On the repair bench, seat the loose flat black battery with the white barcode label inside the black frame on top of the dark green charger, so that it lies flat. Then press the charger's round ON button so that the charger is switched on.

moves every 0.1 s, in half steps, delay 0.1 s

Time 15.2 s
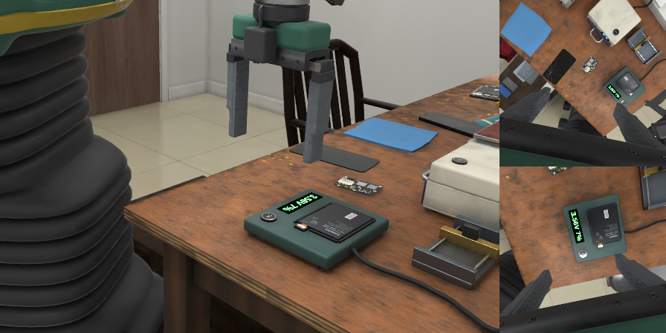C522 R505561411501600500574500433110e465464350 L533514460500600500485500401110e463419487

hold
hold
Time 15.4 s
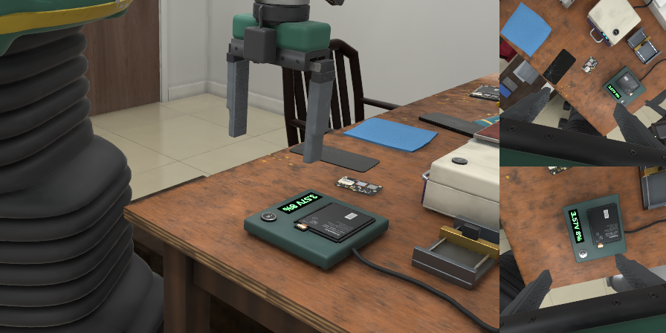C522 R505561411501600500574500433110e465464350 L533514460500600500485500401110e463419486

hold
hold
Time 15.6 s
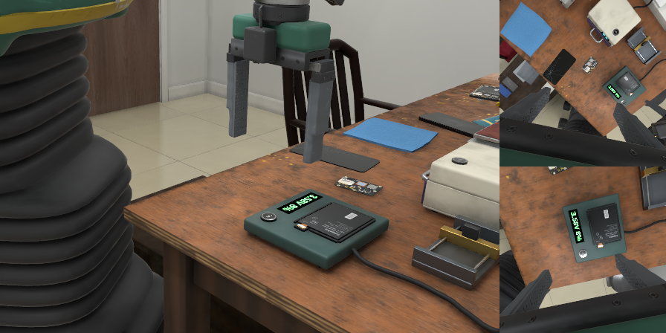C522 R505561411501600500574500433110e465464350 L533514460500600500485500401110e463419486

done
